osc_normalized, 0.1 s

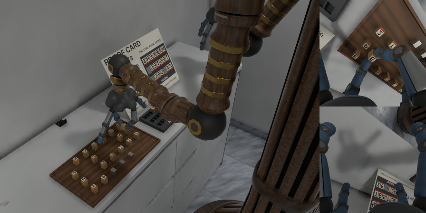R 569 -350 1122, 0 0 -100, 0 100 0, 195, tips 0 -110 179, 109 0 179, 0 109 179, -109 0 179. L 504 300 977, 0 1 -100, -98 -21 0, 17, tips 0 19 179, 137 0 165, 0 -18 179, -137 0 165. Camera -300 833 1826, 58 -53 -62, -67 -74 1

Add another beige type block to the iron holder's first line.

[0.000, 0.000, 0.000, 0.000, 0.000, 0.000, -1.00, 0.000, 0.000, 0.000, 0.000, 0.000, 0.000, 0.000, 0.000, 0.000, 0.000, 0.000, 0.000, 0.030, -0.144, -0.002, 0.000, 0.000, 0.000, 0.98, 0.000, 0.000, 0.000, 0.000, 0.000, 0.000, 0.000, 0.000, 0.000, 0.000, 0.000, 0.000]
